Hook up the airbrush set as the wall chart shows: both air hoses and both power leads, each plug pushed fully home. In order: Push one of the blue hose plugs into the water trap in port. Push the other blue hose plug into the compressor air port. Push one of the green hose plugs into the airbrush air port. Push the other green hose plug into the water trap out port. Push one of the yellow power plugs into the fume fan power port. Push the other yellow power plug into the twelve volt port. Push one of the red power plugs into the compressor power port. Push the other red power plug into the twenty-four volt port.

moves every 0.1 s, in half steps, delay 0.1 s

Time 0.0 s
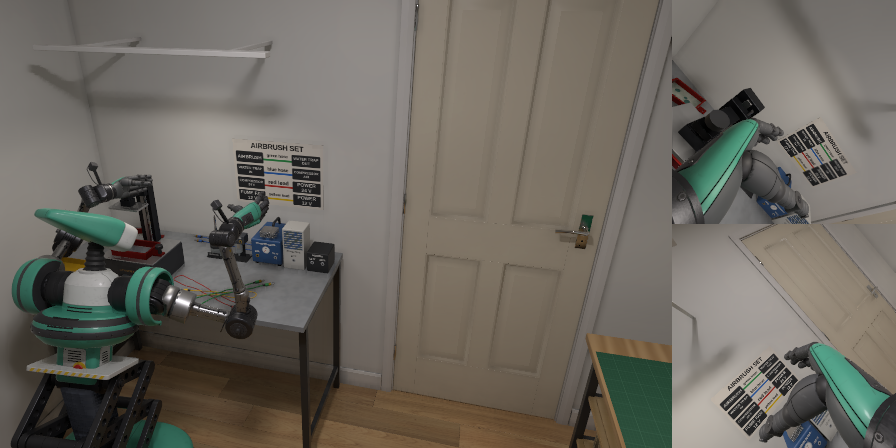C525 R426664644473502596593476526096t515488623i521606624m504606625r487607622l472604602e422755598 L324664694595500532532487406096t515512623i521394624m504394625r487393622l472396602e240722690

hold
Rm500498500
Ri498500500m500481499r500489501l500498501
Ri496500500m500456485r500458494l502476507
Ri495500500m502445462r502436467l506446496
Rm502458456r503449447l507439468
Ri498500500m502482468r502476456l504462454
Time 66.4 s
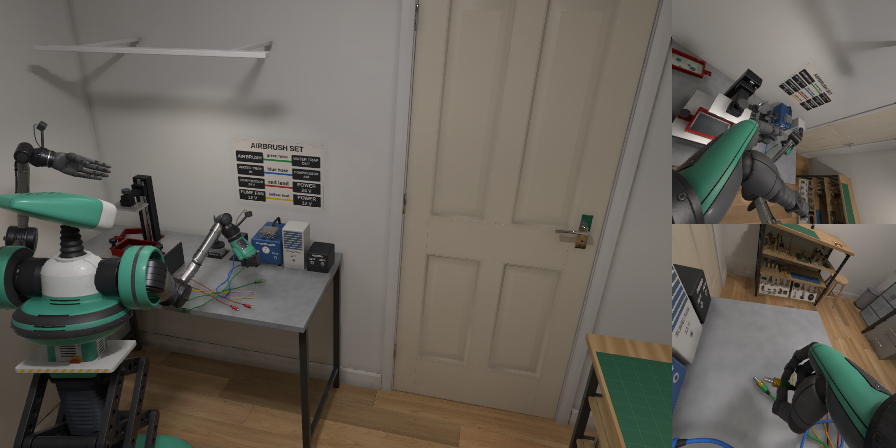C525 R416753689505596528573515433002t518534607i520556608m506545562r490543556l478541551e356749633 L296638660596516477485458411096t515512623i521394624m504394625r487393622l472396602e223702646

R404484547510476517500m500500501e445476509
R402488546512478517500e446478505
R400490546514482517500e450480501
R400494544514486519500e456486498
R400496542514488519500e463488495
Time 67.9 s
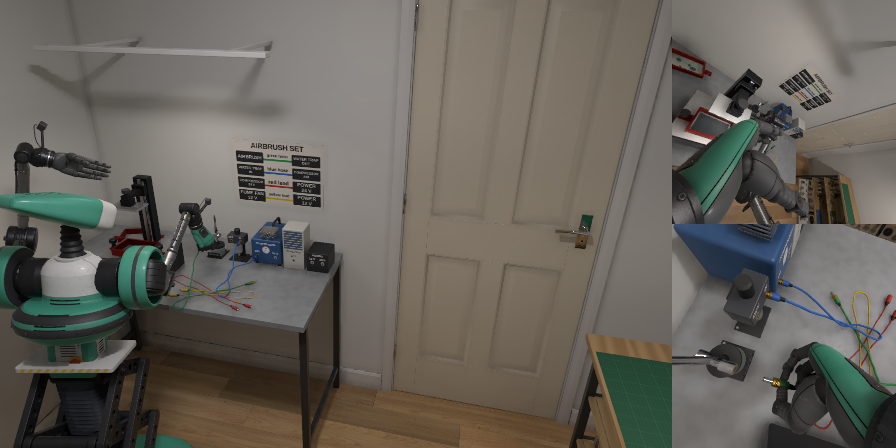C525 R360752725463580547578554469002t518534607i521556608m506545562r490543556l478541551e342740637 L296638660596516477485458411096t515512623i521394624m504394625r487393622l472396602e223703646

R502500498500500502500t500505497i499495497
R499498490498500502500i499495497m500500501
R496498480494500501500e506506497
R496498484e508506497
R499498494e506502499
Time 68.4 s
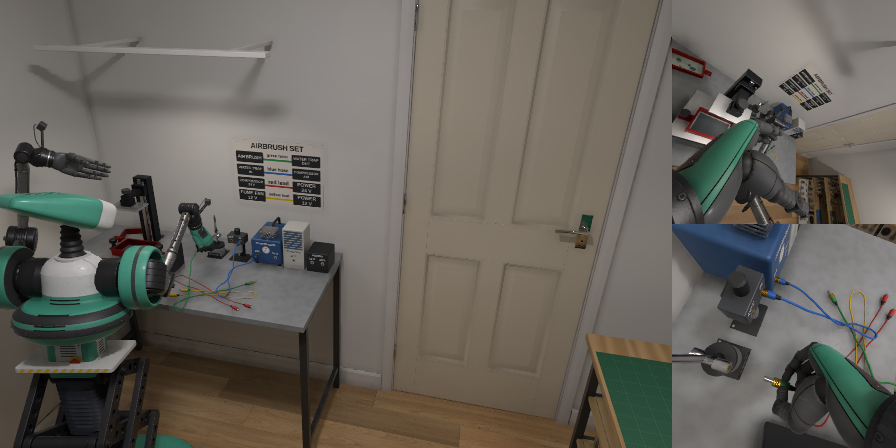C525 R360752723462581545578554468002t518534606i518556608m506545563r490543556l478541551e342741637 L295638660596516477485458411096t515512623i521394624m504394625r487393622l472396602e223703646

hold
hold
R503500514e515494509
R507500529e530486517
R510500537e536482521
R508502537502498500500i501494497e534480519
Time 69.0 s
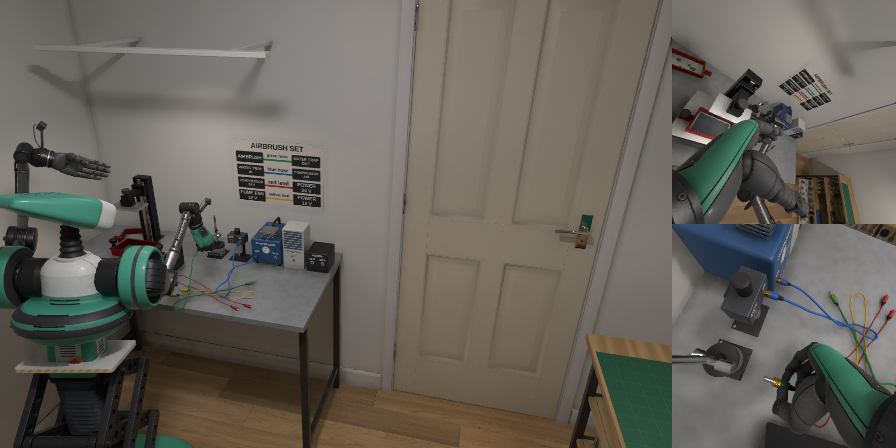C525 R360752726462581545578554468002t518534606i518556608m506545563r490543556l478541551e346740638 L295638659596516477485458411096t515512623i521394624m504394625r487393622l472396602e223703646

R507500533t500507497i502493496e528480515
R507498527502498502500i502492495e521480512
R503500514t500509496i502491495
Rt499506497i500494497m500500499
Rt500505497i500495497
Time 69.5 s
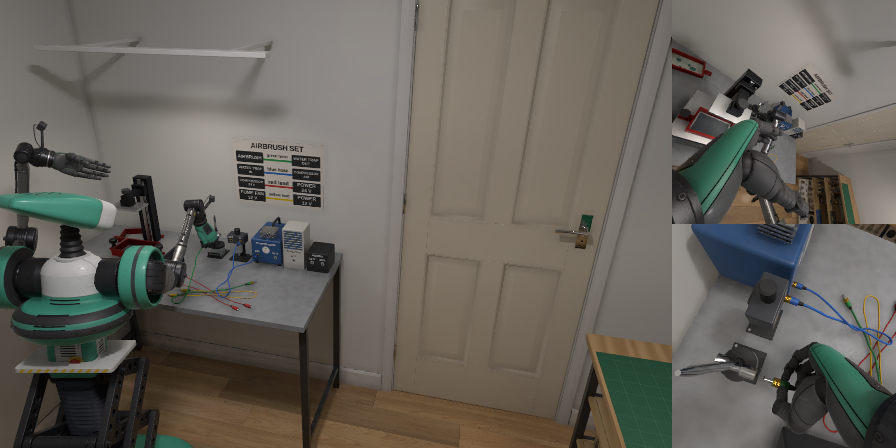C525 R362753733461580545578555469002t518534607i520556608m506545563r490543556l478541551e352735642 L295638660596516477485458411096t515512623i521394624m504394625r487393622l472396602e223702646

Rm500499500
Rm500500501
Rt500504498
R502498502500500498500
R503498508
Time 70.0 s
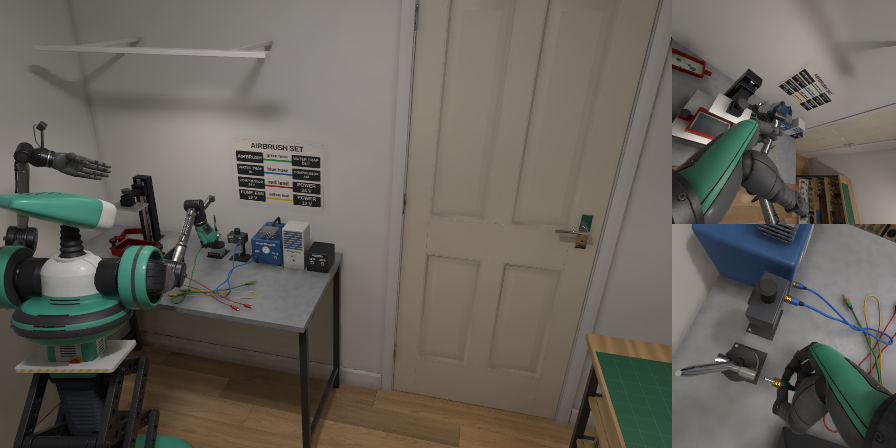C525 R362753733461580545578555469002t518534606i519556608m506545563r490543556l478541551e352735642 L295638660596516477485458411096t515512623i521394624m504394625r487393622l472396602e223703646

R503498512e515492507
R503500512e519494506
R503500510e517492504
R503498510502500500500e513490505
R503498510e513490505
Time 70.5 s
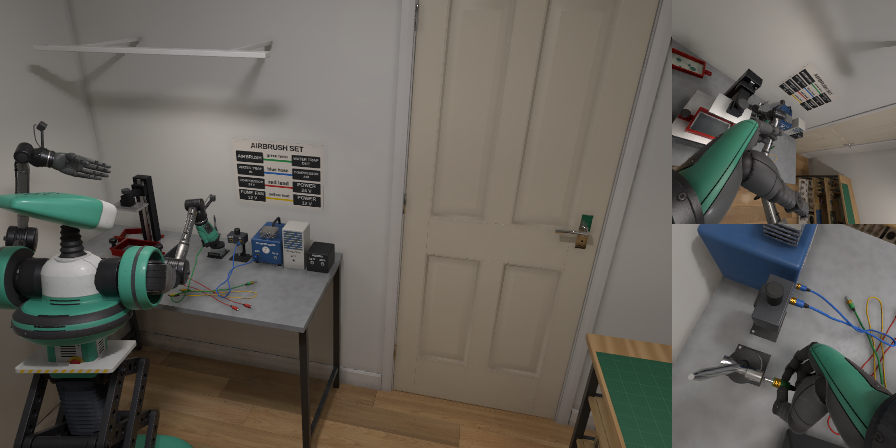C525 R363753736462581545578554469002t518534607i519556608m506545564r490543556l478541551e355733643 L295638660596516477485458411096t515512623i521394624m504394625r487393622l472396602e223703646

R505500510e513490507
R503500508e511492505
hold
Rt501505498i501494497
Rt501506497i501493496
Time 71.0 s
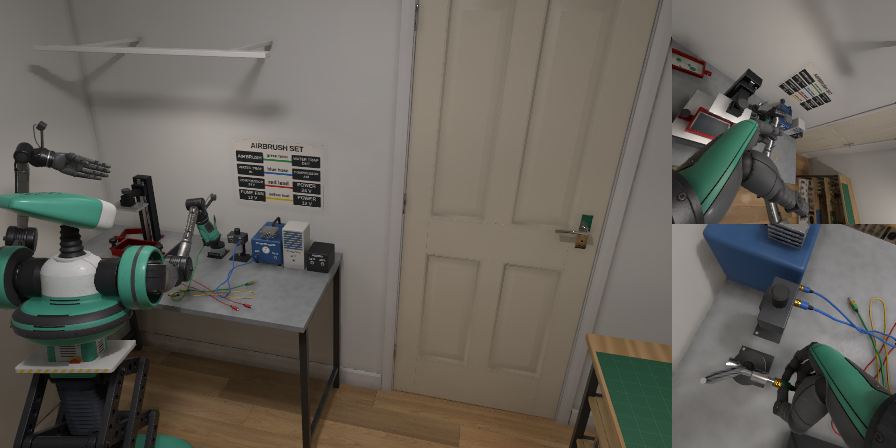C525 R363753738462581545578554469002t517534606i519556608m506545564r490543556l478541551e358731644 L295638659596516477485458411096t515512623i521394624m504394625r487393622l472396602e223703646

R502500502t501507496i502492495m500500499
R502500504t502512494i503488493
R503500508t502516491i503484489
R503500512
R505500514t503517491i504484489
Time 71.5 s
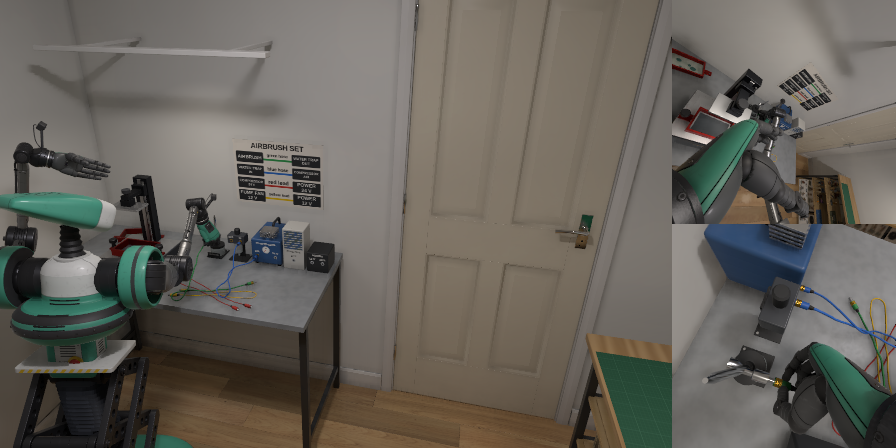C525 R363753738462581545578554469001t517534606i518556608m506545563r490543556l478541551e358731644 L295638659596516477485458411096t515512623i521394624m504394625r487393622l472396602e222703646

R505500514
R506498516
R506500518
R506500520
R506500520
